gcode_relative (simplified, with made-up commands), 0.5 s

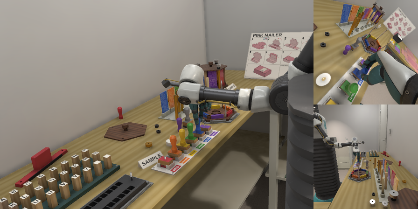R 470 -370 84, 2 1 -100, 2 -100 0, 14, tips 13 31 124, 24 60 125, 6 61 125, -10 42 56, -22 41 51. Base. Camera 146 743 546, 38 -87 -32, -92 -37 -10

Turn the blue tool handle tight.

G91 G1 X0.5 Y-0.5 Z0.4 A-0.2 B0.1 C-42.5 S0.2
